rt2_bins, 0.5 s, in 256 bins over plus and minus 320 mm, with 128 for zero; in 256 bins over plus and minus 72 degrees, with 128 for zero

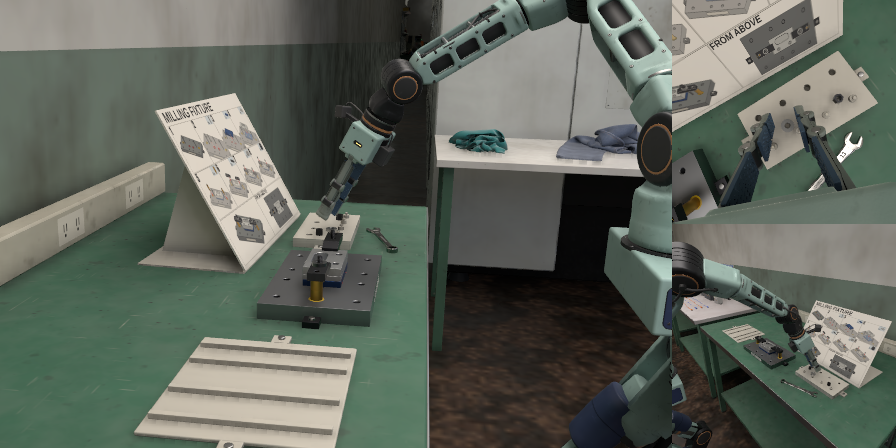R 580 -288 68, 45 -15 -88, -30 -95 0, 33. Base. Camera 413 1092 387, 11 -96 -25, -99 -12 3

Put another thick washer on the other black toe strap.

0 127 128 119 128 128 145 202 128 128 128
